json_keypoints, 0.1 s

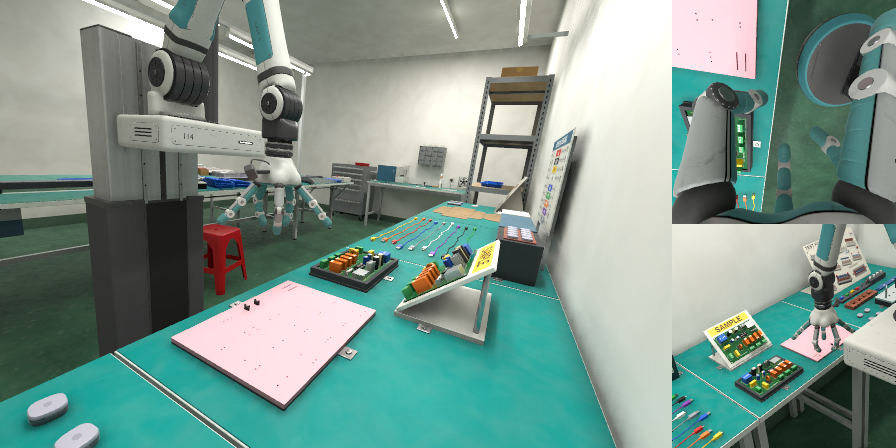R 409 -5 116, 0 0 -100, -71 71 0, 70, tips 0 -43 146, 112 -36 130, 25 35 147, -25 35 146, -113 -37 129. Base. Camera 850 -522 275, -47 86 -22, 86 50 9
{"arm": {"points": [409.7, -4.5, 235.6, 440.8, -36.3, 115.5, 377.5, 27.1, 115.7], "thumb": [0.0, -42.8, 146.3], "index": [111.5, -36.2, 130.4], "middle": [25.2, 34.8, 146.6], "ring": [-24.8, 34.7, 146.4], "little": [-112.5, -36.7, 129.3]}, "base": [0.0, 0.0, 0.000]}

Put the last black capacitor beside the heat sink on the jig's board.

{"done": true}
